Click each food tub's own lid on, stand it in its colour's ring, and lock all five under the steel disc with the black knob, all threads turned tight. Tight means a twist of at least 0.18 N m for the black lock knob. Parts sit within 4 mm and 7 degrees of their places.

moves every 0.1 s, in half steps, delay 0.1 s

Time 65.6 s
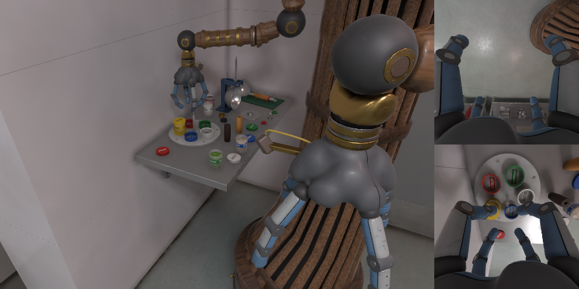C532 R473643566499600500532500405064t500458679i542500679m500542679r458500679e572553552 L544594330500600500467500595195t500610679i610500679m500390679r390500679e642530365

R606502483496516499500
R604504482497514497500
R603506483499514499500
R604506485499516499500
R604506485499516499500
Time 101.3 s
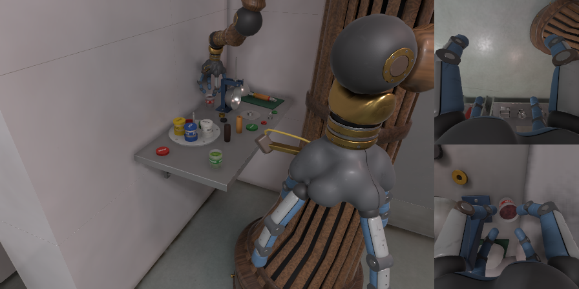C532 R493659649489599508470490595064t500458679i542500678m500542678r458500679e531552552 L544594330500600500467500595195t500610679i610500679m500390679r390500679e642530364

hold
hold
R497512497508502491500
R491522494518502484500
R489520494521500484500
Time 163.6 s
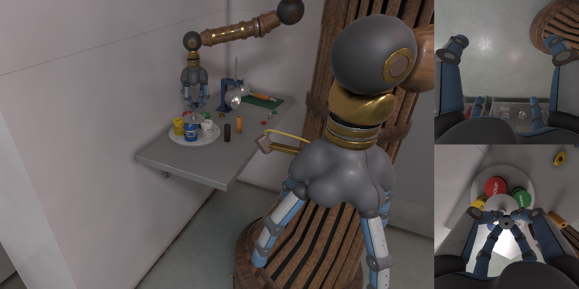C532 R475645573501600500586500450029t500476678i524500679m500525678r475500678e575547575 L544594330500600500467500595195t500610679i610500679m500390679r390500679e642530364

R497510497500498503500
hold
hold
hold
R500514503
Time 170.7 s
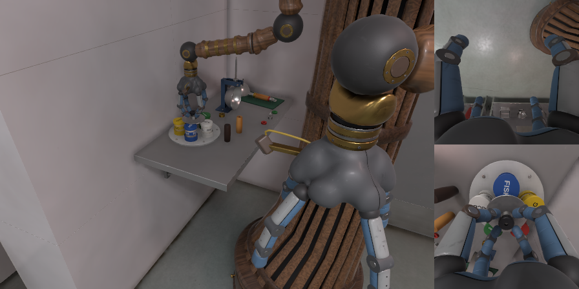C532 R473655571500600500435500576042t500469679i531500679m500531679r469500679e568555541 L544594330500600500467500595195t500610679i610500679m500390679r390500679e642530364

R500500503500404500500
R501500501500404500500
R501500501500404500500
R501500501500404500500
R501500501499404499500
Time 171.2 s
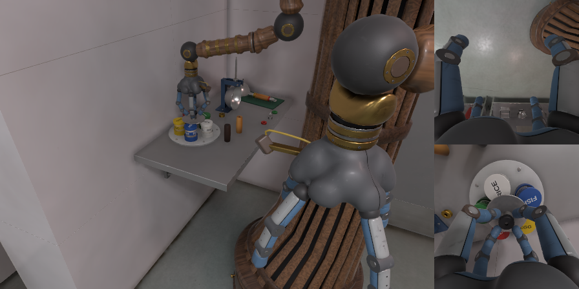C532 R473655572500600500400500492042t500469679i531500679m500531679r469500679e569555544 L544594330500600500467500595195t500610679i610500679m500390679r390500679e642530364

R501500501499404499500
R501500501500404500500e503496523
R500500503500404500500
R500500503499402501500
R501500501499402501500
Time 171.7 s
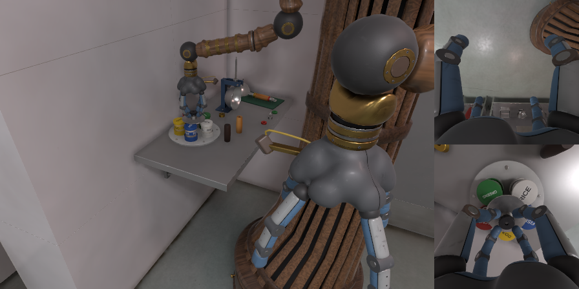C532 R473655572501600500448500415042t500469679i531500679m500531679r469500679e569554549 L544594330500600500467500595195t500610679i610500679m500390679r390500679e642530364

R503498503500400500500
R503498503500400500500
R501500501499400501500
R501500501499398501500e503488548
R501500501500398500500
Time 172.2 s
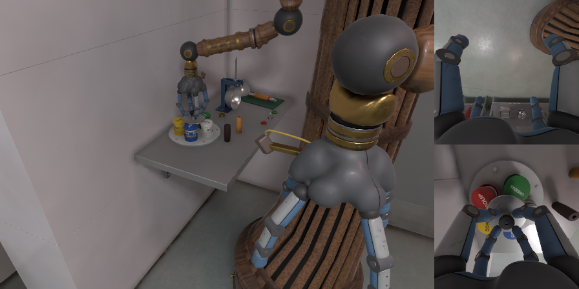C532 R473655572501600500542500409042t500469679i531500679m500531679r469500679e570553558 L544594330500600501467500595195t500610679i610500679m500390679r390500679e642530364

R500500503500400500500
R500500503499400501500
R501500501499426501500
R501500501499470501500
R501500501
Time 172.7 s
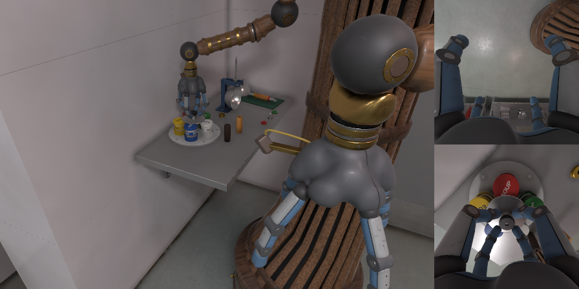C532 R473655572500600501595500469042t500469679i531500679m500531679r469500679e570548573 L544594330500600500467500595195t500610679i610500679m500390679r390500679e642530364

hold
Ri499500500
R503498500500502500500t500505500i495500500m500495500r505500500
R501498501500506500500
R501500501500510500500t500505500i494500500
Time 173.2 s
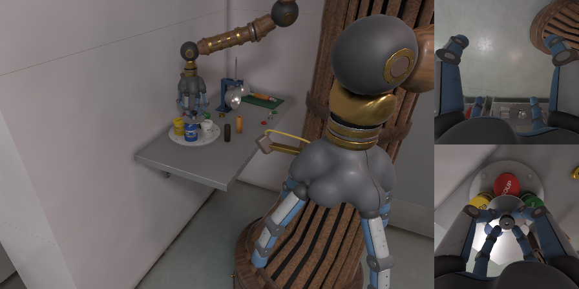C532 R473655572500600500595500468038t500471679i529500679m500530679r471500679e570548574 L544594330500600500467500595195t500610679i610500679m500390679r390500679e642530364

R501500501500512500500t500505500i494500500m500495500r505500500
R501500501500516500500t500505500i499500500m499500500r505500500
R501500501500524500500t500502499i495501497m499496498r504500498
R501502501500548500500t500504497i490501494m499490495r509500495
R503502500500578500500t500508495i484501492m500485493r513499493
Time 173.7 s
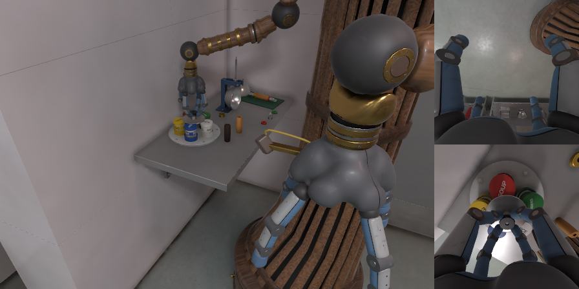C532 R473655572500600500587500450032t500475679i526499679m500527679r474500679e570549571 L544594330500600500467500595195t500610679i610500679m500390679r390500679e642530364

R503500500500596500500t500507496i487501494m500488494r511499494
R501500501500600500500t500508496i486502493m500488494r512499494
R501498501500600500500
R501498501501600499500
R500500500501600499500
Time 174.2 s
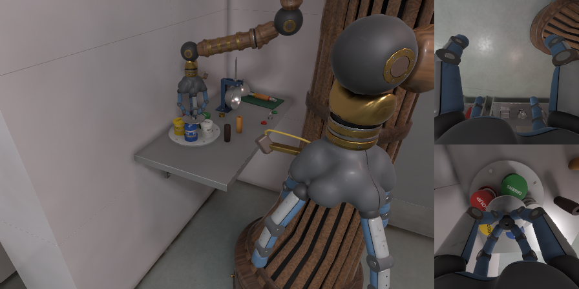C532 R473655572500600500512500401030t500476678i525499679m501526678r475500678e571553557 L544594330500600500467500595195t500610679i610500679m500390679r390500679e642530364

R500498500500600500500
R500498500500600500500
R500500500500600500500
R500498500500598500500
R500498500500596500500i486504494
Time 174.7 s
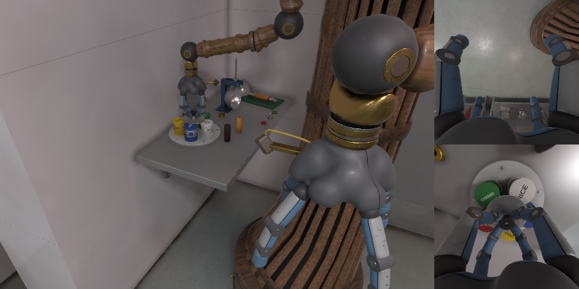C532 R473656572500600500425500434030t500476678i525499679m501525678r475500678e569554548 L544594330500600500467500595195t500610679i610500679m500390679r390500679e642530364

R500500500500596500500
R500498500500594500500
R499498501500594500500
R499500501500596500500
R499498501501596501500
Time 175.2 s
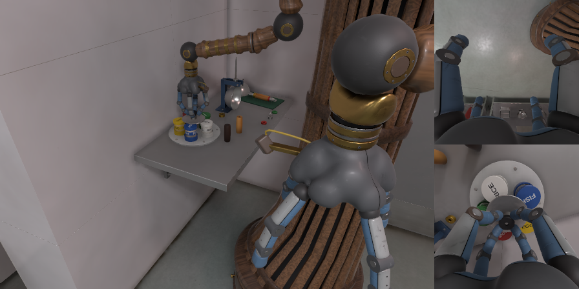C532 R473656572501600500402501521030t500476678i525499679m500525678r475500678e568555544 L544594330500600500467500595195t500610679i610500679m500390679r390500679e642530364

R500498503501594501500
R500500503500594500500
R500500503500596500500
R500498503500596500500
R500500503501594501500
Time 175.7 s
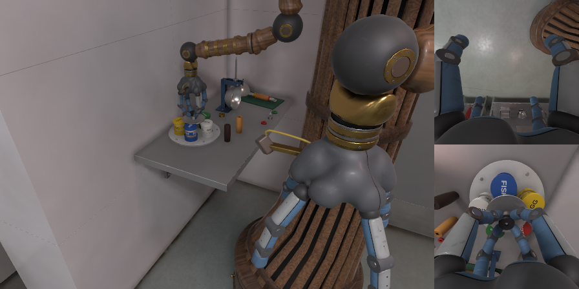C532 R473656571501600500450500587030t500476678i525499679m500525678r475500678e567555540 L544594329500600500467500595195t500610679i610500679m500390679r390500679e642530364

R500500503501594501500
R501498501500596500500
R501500501500596500500
R500500503500594500500
R501498501500594500500r512498494
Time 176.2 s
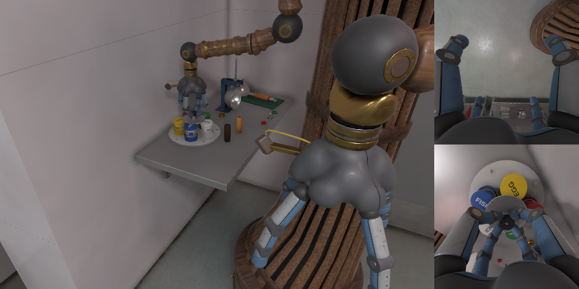C532 R473656571500600500548500588030t500476678i525500679m500526678r475500678e566555538 L544594330500600500467500595195t500610679i610500679m500390679r390500679e642530365

R501500501500596500500
R501500501500596500500
R501498501500596500500
R501500501500594500500
R501500501500568500500
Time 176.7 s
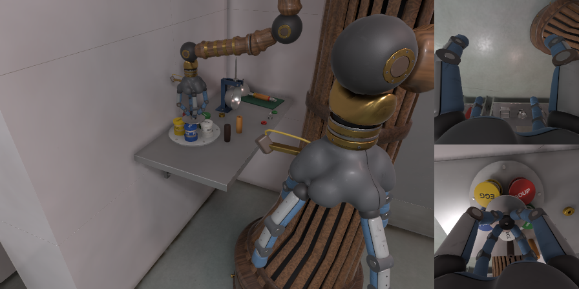C532 R473656572500600500599500514030t500476678i525500679m500526678r475499678e566555536 L544594330500600500467500595195t500610679i610500679m500390679r390500679e642530365

R501498501500530500500
Ri487502493m501489495
Rt500506497i488502494m502491496r510499495
Rt500505497i491502495m502493497r508499496
R501500501500498500500t500502499i495501498m501496498r504499498
R501500501500492500500t500501500i499500500m499500500r500499500
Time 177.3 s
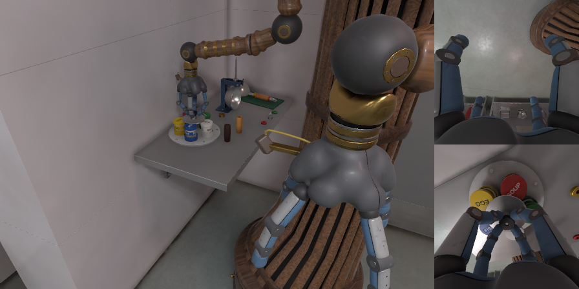C532 R473656572500600500600500492031t500476678i525500679m500526678r475499678e565555536 L544594330500600500467500595195t500610679i610500679m500390679r390500679e642530365

R501498501500486500500t500499500i501500500m500501500r499500500
R501500501500482500500t500498500i501500500m500501500r498500500
R501500501500462500500t500498499i502500499m501502499
R501500501499430499500t500497500i503500500m501503500r497500500
R501500501497412500500t500497500i503500500m500503500r497500500
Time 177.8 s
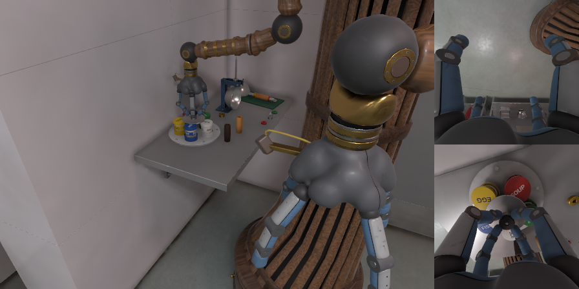C532 R473656572500600501599500511035t500473678i527500679m500528679r473499679e566555536 L544594330500600500467500595195t500610679i610500679m500390679r390500679e642530365

R501500501499408501500i504500500m500502500
R503500503500408500500t500498500r498501500
R501500504500408500500i501500500e504500513
R500500503500408500500
R501500501500406500500
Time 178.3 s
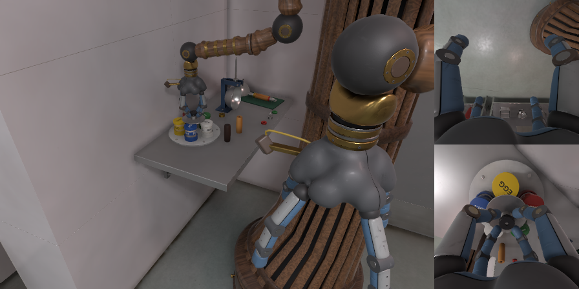C532 R473656572500600500554499584041t500470678i531500679m500531678r469500679e566555538 L544594330500600500467500595195t500610679i610500679m500390679r390500679e642530365

R501500501497404500500
R501500501497404500500
R501500504500404500500
R500500503500404500500m500500501
R501500501500404500500
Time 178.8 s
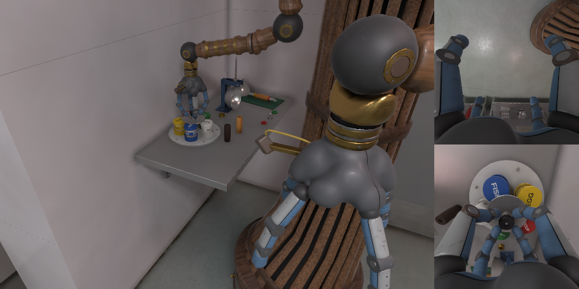C532 R473656572500600500465500594042t500469678i531500679m500531678r469500679e567555540 L544594330500600500467500595195t500610679i610500679m500390679r390500679e642530364

R501500501500404500500
R503500503500404500500
R501500501499404499500
R501500501499404499500
R500500503500404500500
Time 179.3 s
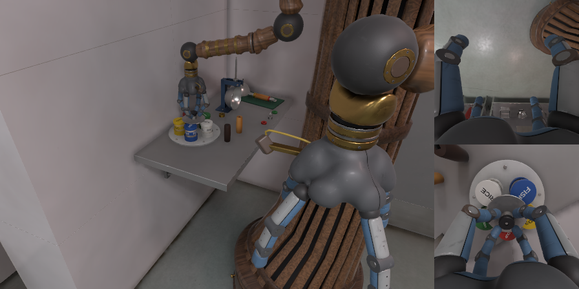C532 R473656572500600500404500527042t500469678i531500679m500531679r469500679e568555543 L544594330500600500467500595195t500610679i610500679m500390679r390500679e642530364

R500500503500404500500
R501498501499404501500e504498521
R501498501499404501500
R501500501500404500500
R503500503500404500500
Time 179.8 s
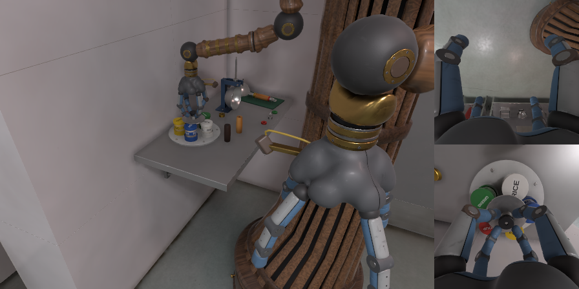C532 R473655571500600500421500438042t500469678i531500679m500531679r469500679e569554547 L544594330500600500467500595195t500610679i610500679m500390679r390500679e642530364

R501500501500402500500
R500500503500402500500
R501500501500400500500
R503500503500398500500e505492538
R501500501499398501500
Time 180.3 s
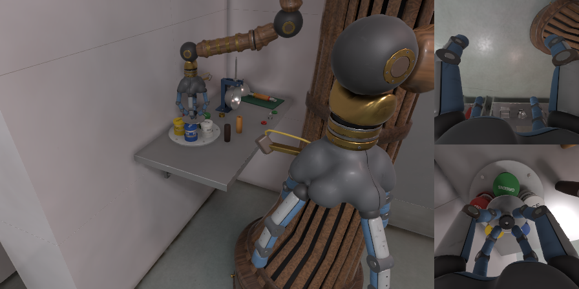C532 R473656572500600500506500400042t500469678i531500679m500531679r469500679e570553554 L544594330500600500467500595195t500610679i610500679m500390679r390500679e642530364

R500500503497400500500
R501500501500400500500
R501500501500400500500
R500498503499412501500
R501500501499452501500
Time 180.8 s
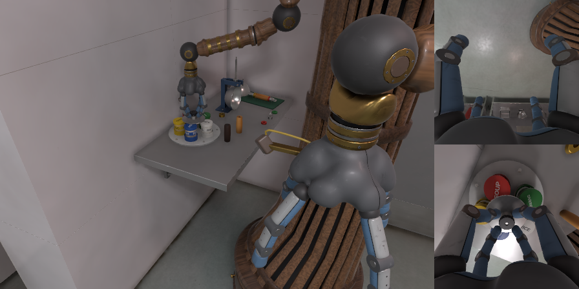C532 R473656572501600501586500450042t500469678i531500679m500531679r469500679e570550567 L544594330500600500467500595195t500610679i610500679m500390679r390500679e642530364

R503500503499486501500
hold
hold
hold
R501500501500506500500i498500500m500498500e497500506
